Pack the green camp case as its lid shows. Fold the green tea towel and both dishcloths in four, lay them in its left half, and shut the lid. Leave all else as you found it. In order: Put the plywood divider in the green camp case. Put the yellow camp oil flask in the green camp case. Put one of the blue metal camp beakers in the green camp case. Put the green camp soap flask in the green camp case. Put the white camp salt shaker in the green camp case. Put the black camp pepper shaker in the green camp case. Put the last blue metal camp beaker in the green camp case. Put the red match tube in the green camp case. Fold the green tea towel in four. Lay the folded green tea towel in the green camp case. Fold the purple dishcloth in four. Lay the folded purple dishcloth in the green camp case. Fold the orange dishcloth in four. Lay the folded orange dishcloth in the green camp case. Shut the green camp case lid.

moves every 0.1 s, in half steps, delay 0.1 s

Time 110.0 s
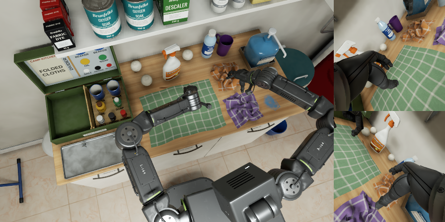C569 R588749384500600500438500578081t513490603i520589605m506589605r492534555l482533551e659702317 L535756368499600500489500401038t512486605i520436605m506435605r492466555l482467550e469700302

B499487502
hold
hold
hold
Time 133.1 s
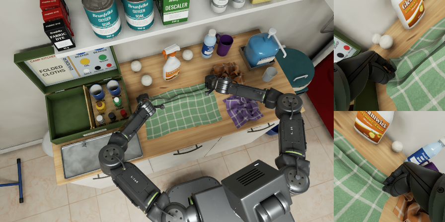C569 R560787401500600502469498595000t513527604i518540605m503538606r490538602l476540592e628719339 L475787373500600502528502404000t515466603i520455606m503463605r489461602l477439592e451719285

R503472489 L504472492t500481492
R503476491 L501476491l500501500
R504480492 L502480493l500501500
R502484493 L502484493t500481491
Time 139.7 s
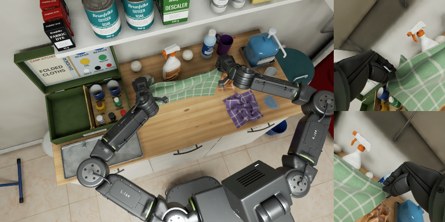C569 R561729396489594532471466589000t513527604i518540605m503539606r490538602l476540592e645697333 L477729369491594533526534410000t516466603i522455606m503463605r490462602l477456592e442697271

R490522528 L491532530l500501500
R492524528 L490536527
R493528523 L492538521500500500500e511510520
R495532516 L496542514l500501500
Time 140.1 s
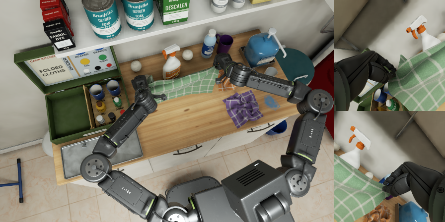C569 R560733401489594532471466589000t513527604i518540605m503539606r490538602l476540592e642699335 L475736375491594533526534410000t516466603i522455606m503463605r490462602l477457592e443700274

R499534504 L499542504498500501500
R503538495499500498500 L502542493
R505538484 L505542482l500501500
R507538477497500499500 L506538473497500499500
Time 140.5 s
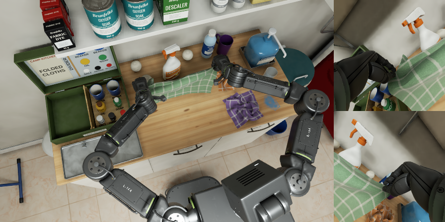C569 R559739403490594532471466589000t513527604i518540605m503539606r490538602l476540592e640702336 L475743376491594532526533409000t516466603i522455606m503463605r490462602l477458592e444703276

R510534467497498499500e511512496 L508534468
R511530463497498499500e515504493 L512528465496502499500l500501499
R512526460497498499500e516506492 L512522460
R514522460497498499500e516510492 L513520458496502499500
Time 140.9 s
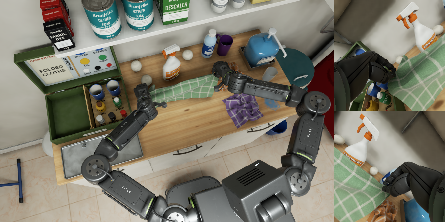C569 R561746397490595531470468590000t513527604i518540605m503539606r490538602l476540592e643704335 L476749370491595530526531409000t516466603i522455606m503463605r490462602l477459591e443705274

R513520458496498499500e518508490 L513518458
R513522456496498499500 L513520458496502499500
R513524458496498499500 L512522458
R512522460496498499500 L510518461496502499500
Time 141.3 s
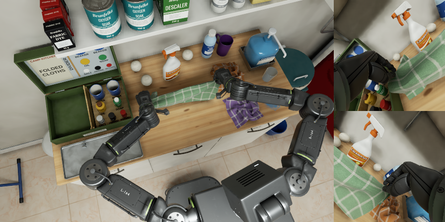C569 R563750390490595529469470590000t513527604i518540605m503539606r490538602l476540592e647705333 L478753363492596528525530408000t516466603i522455606m503463605r490462602l477459591e441707270

R514526460495498497500 L510522461496504499500e490502482
R512526460495496497500 L512524460495504497500e493502485
R512528460495496497500 L512524460495504497500
R512528460495496497500 L513526462496504499500
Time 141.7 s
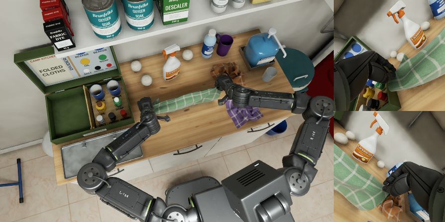C569 R565754383491596526467472590000t513527604i518540605m503539606r490538602l476540592e650707331 L480757357493596526524527407000t516466603i522455606m503463605r490462602l477459591e439708267

R512528460 L513524462496504499500
R513528462496496499500 L511526463496504499500
R513528462496496499500 L511526463496504499500
R511528463495494497500 L511526463496504499500
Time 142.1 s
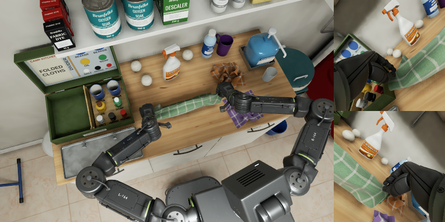C569 R567760377491597524465475590000t513527604i518540605m503539606r490538602l476540592e653709329 L482762350494597524521525405000t516466603i522455606m503463605r490462602l477459591e438710264

R510528461 L510524461496504499500
R510528461495496497500 L510524461493504498500
R512528460495496497500 L513526462
R513528462495496497500 L511526463496504499500
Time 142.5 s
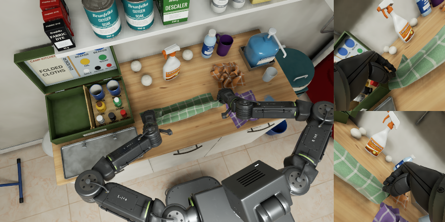C569 R569765370492597521462478590000t513527604i518540605m503539606r490538602l476540592e655711327 L484767344495598521519522404000t516466603i522455606m503463605r490462602l477459591e437712261

R513528462496496499500 L511526463496504499500
R511528463496496499500 L511524463496504499500e496502489
R512526465496496499500 L510522465496504499500
R509522470497496497500 L509518470496504499500
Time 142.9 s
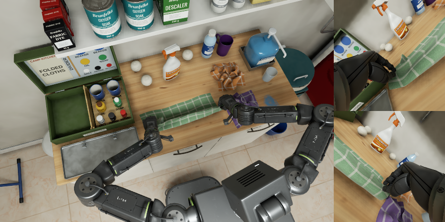C569 R571770364492598518460480589000t513527604i518540605m503539606r490538602l476540592e658714325 L486771337496598519517519403000t516466603i522455606m503463605r490462602l477459591e436714258

R507516477 L507514477
R505512484497498499500 L505510484497502499500
L503506491
hold
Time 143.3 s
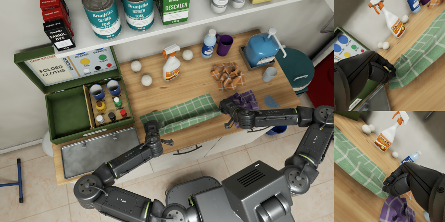C569 R572773360493598516458482589000t513527604i518540605m503539606r490538602l476540592e659715324 L487774334497599517516517403000t516466603i522455606m503463605r490462602l477459591e435714257

hold
R501498497
hold
R500498500 L500496500
R494494508 L496494506
R487492519e482492514 L490490514
R482488529e477490518 L483488525
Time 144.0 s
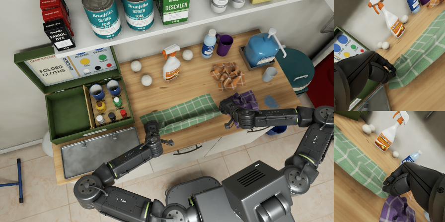C569 R572773360493598516458483589000t513527604i518540605m503539606r490538602l476540592e659715324 L487774334497599517516517403000t516466603i522455606m503463605r490462602l477459591e435714257

R479488538e471488522 L480486530501500502500
R478490543502502499500 L480486534
R476492544 L480488534503498501500
R476494544500502500500 L478492537
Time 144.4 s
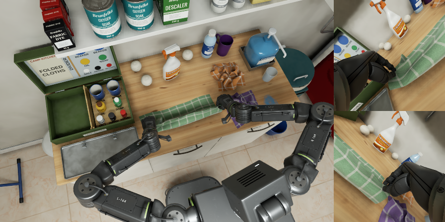C569 R569772367493598516458483589000t513527604i518540605m503539606r490538602l476540592e655713328 L484772339497599517516517403000t516466603i522455606m503463605r490462602l477459591e436713258

R476494544500504500500 L478496537500496500500
R476496544 L478498537
R479500545 L480500536500496500500
R479504545500504500500 L480504536
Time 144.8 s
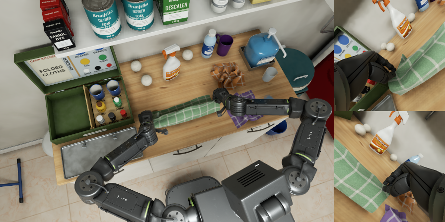C569 R564771375493599516460483590000t513527604i518540605m503539606r490538602l476540592e649713331 L480771346497599517517517403000t516466603i522455606m503463605r490462602l477459591e437713261

R481510540 L483510533500498500500
R487518530497502499500e470502516 L489518523497498499500e509500520
R492524520 L493524511496498499500
R497524509497500499500 L497522503496500499500
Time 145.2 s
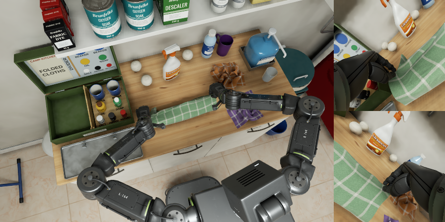C569 R561773382494599515461484591000t513527604i518540605m503539606r490538602l476540592e644714334 L477773352497599516519516403000t516466603i522455606m503463605r490462602l477459591e438713264

R501520502497500499500 L500516500
L499508498498500501500
L501504497
hold
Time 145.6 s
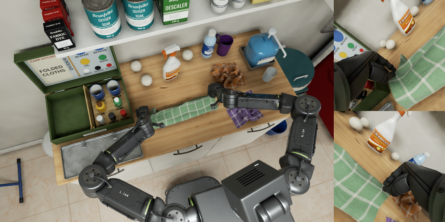C569 R560777384495599513461486591000t513527604i518540605m503539606r490538602l476540592e642715335 L476776353497599514519514403000t516466603i522455606m503463605r490462602l477459591e438714265

hold
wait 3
R501504496497500499500 L501504496498500501500
R502512493496500499500 L502510493496500499500
R503518489493500498500 L504516488495500497500
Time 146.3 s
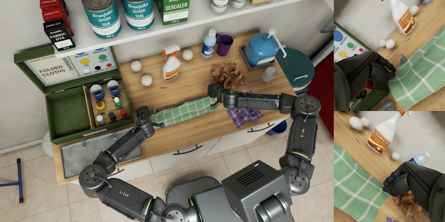C569 R560777383495599513461486591000t513527604i518540605m503539606r490538602l476540592e642715335 L477777352497599514519514403000t516466603i522455606m503463605r490462602l477459591e439714266

R505520484493502498500 L506520485493500498500
R506520479495502497500 L508520480
R509518476495502497500 L509518476494498500500
R508518474495502497500 L508516474496498499500
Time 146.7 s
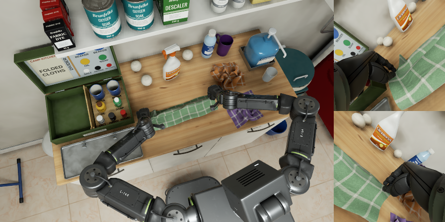C569 R561780381496600509462490592000t513527604i518540605m503539606r490538602l476540592e642716335 L477780350498599510519510402000t516466603i522455606m503463605r490462602l477459591e439715266

R510516473495502497500 L508514472495498497500
R508514472496502499500 L508514472495498497500
R508512472496502499500 L510512472495498497500
R508512474496504499500 L508512474496498499500
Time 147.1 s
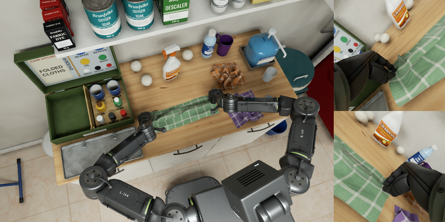C569 R562783377497600506462493592000t513527604i518540605m503539606r490538602l476540592e643717334 L479783346499600507521507402000t516466603i522455606m503463605r490462602l477459591e438716264

R509510476495502497500 L507510477496498499500
R506508481 L506508481496498501500
R506504485497502499500 L504504486
R503502491e497494503 L503502491498498501500
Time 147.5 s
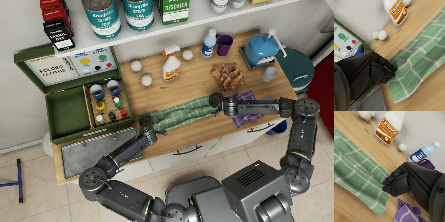C569 R563785373498600504464496593000t513527604i518540605m503539606r490538602l476540592e644718334 L480785342499600504522504403000t516466603i522455606m503463605r490462602l477459591e438717263

Re497494503 Le501494504
hold
hold
hold
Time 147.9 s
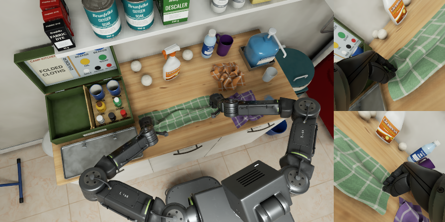C569 R564786372498600503465497593000t513527604i518540605m503539606r490538602l476540592e644718334 L480786341499600503523504403000t516466603i522455606m503463605r490462602l477459591e438717263

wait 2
R501502497 L499502498
R503508495499502498500 L499508498500498500500
R503514495499504498500 L501514497497494499500
R502516493497506499500 L501516497497492499500
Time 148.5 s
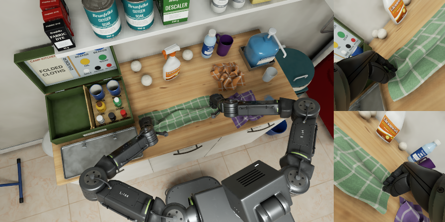C569 R564787371499600503465497594000t513527604i518540605m503539606r490538602l476540592e643718334 L480787341499600503523503403000t516466603i522455606m503463605r490462602l477459591e438717263

R502516493498508501500 L501516496497492499500
R502514493 L499514496500494500500
R503512495499506498500 L501512496500496500500
R503508495 L501508496500496500500
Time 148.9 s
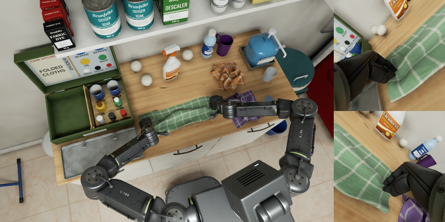C569 R564790371499600502469498595000t513527604i518540605m503539606r490538602l476540592e642720334 L480790340500600502528502404000t516466603i522455606m503463605r490462602l477459591e439718264

hold
R501502497
hold
hold
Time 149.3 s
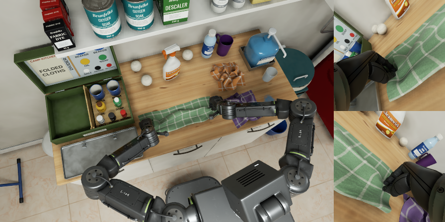C569 R564790370500600502470499595000t513527604i518540605m503539606r490538602l476540592e642720334 L480791340500600502529502404000t516466603i522455606m503463605r490462602l477459591e439719265

L502500499
hold
R501502497 L500502500
hold
R501502497 L501502497
L501502497
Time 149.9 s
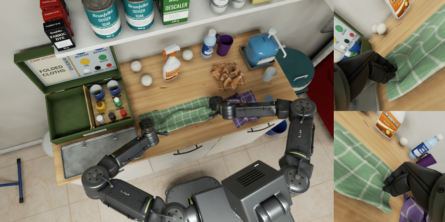C569 R564791370500600502470499595000t513527604i518540605m503539606r490538602l476540592e642720334 L480791340500600502529502404000t516466603i522455606m503463605r490462602l477459591e439719265

R502502499 L501502497
L501502497
L501502497
R501502497
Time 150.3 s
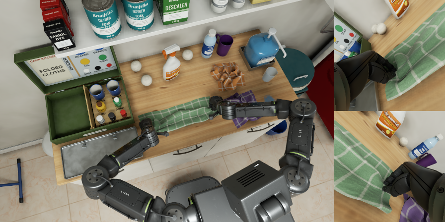C569 R564791370500600502470499595000t513527604i518540605m503539606r490538602l476540592e642720334 L480791340500600502529502404000t516466603i522455606m503463605r490462602l477459591e439720265

hold
hold
R502502499i498486493m501494496r500501500 Lt499482492i494515494m501504498r500499500l500499501
R501502502t501512496i499500499m500506500r498512502l497510502 L501500502t498495498i496505498m500492501r499490502l497491503
R499502504t500488501i501524503m499528502r498527503l497525502 L499500504t497519502i496484501m499470503r498475503l497474503
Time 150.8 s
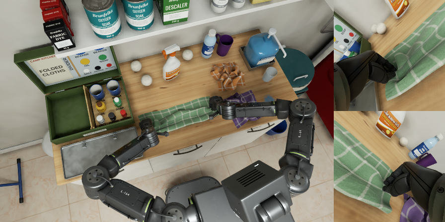C569 R564791370500600502470499595000t513528604i518541605m504539606r490539602l476540592e642721334 L480792340500600502529502404000t516466603i523456606m503463605r489461602l477458592e439720265

R500502506t500473501i500535501m499534501r498537500l501533499 L498500507t497533501i497469500m500463501r499463500l500466498
R500500506t500468500i500530499m500527499r501525498 L498498507t499535501i498468500m501467499r500473499l503473496
R498498507t500480499i499519497m501515498r502512498l502515497 L498498507i498476496r502486498l503486496
R498498507t500493499i500507498m500509498r502507498l502506498 L498498507t499512499i498487497r501493498l501493497
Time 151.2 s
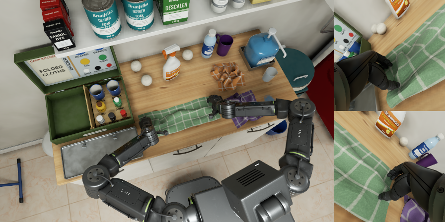C569 R564791372500600501470499595058t513503605i518574606m503572606r488574603l476573592e641721335 L480792342500600502529502404058t513497605i519428607m503425606r488426604l476425592e439720266

R498498507l501505498 L498498507500500500500t499502499i499495498
R498498507i500501500 L498498507t500499500i500499500r500497499
R498500507m500501500 L498500507t500498500l500497499
R498502507 L498502507i500501501
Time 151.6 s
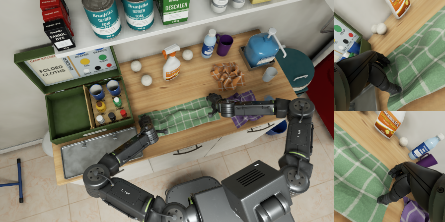C569 R563791373500600501470499595067t513500605i518579605m503579605r490579602l477579590e640721335 L479792343500600502529502404069t513502604i518420605m504421605r489421602l477423591e440720266

R498504507 L498504507t500499500i500501500
R498504507 L498504507
R498504507 L498504507
R498504507 L498504507
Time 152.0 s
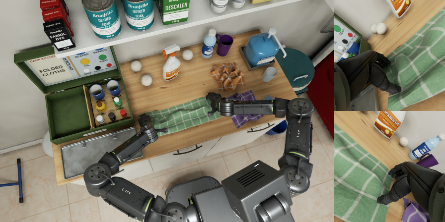C569 R563792375500600501470499595068t513499605i518579605m503579605r490580602l477580590e640721335 L479792345500600501529501404069t513502604i518421605m504421605r489421602l477420590e440720267

R498506507t499500500 L498502507t500498500
R498504507t499501500 L498502507t500497501
R498502507 L499502509t500496501
R499502509t500504500 L499502509t500495501
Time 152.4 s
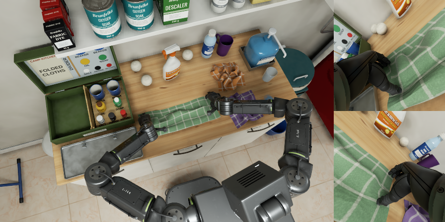C569 R562792376500600501470499595070t513497604i518579605m503579605r490580602l477580590e638721336 L478793346500600501529501404070t512503604i518421605m504421605r489421602l477420590e441720268

R499502509 L497502509
R499502509t500505501 L496502508t501494501
R498502507 L496502508t501494501
R496502508 L496502508t501494501
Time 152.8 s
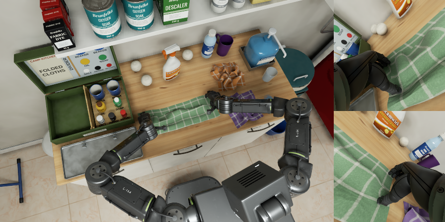C569 R562792378500600501470499595069t513498604i518579605m503579605r490580602l477580590e638721336 L478793348500600501529501404069t512502604i518421605m504421605r489421602l477420590e441720269

R496504508t500505501 L499502509t501493500
R499504509 L499502509
Rt500506501
R501502502 Lt500496501
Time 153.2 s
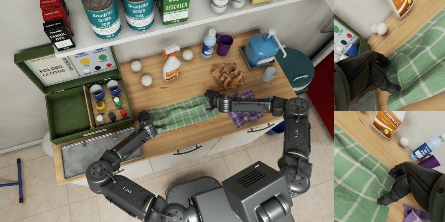C569 R562792379500600501470499595070t512497604i518579605m503579605r490580602l477580590e637722336 L478793349500600501529501404066t513499604i518421605m504421605r489421602l477420590e442720270

Rt500507501
Rt501507501 Lt500497501
hold
R500500500 L499500498
R500492500 L499490498t500498500
R502478499t501506500 L499478498
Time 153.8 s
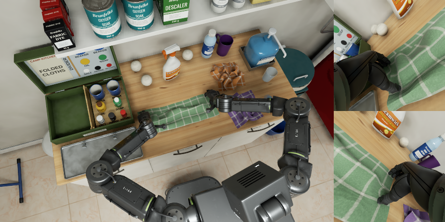C569 R562792379500600501470499595067t512499605i518579605m503579605r490580602l477580590e637721336 L478792349500600501529501404065t513499605i518421605m504421605r489421602l477420590e442720270

R501462497501502502500 L499462498t500499500
R503450495501502504500t500499500 L503450495t500502500
R503444491t500495500 L503444491t500503500
R506446487 L506444487
